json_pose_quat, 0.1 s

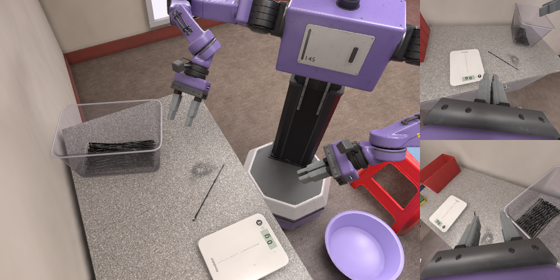R 516 -359 1110, 74 -8 -67, -10 -100 1, 44. L 553 8 1067, 33 -73 -60, -92 -40 -2, 8. Camera 1041 -70 1792, -57 -22 -80, -35 94 -1
{"right": {"position": [0.516, -0.359, 1.110], "rotation": [0.022, 0.911, -0.044, 0.408], "gripper": 0.044}, "left": {"position": [0.553, 0.008, 1.067], "rotation": [0.240, 0.745, -0.494, 0.379], "gripper": 0.008}}

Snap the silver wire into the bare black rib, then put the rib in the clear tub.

{"right": {"position": [0.510, -0.302, 1.040], "rotation": [0.017, 0.925, -0.041, 0.376]}, "left": {"position": [0.609, -0.015, 1.019], "rotation": [0.204, 0.789, -0.433, 0.385], "gripper": 0.009}}
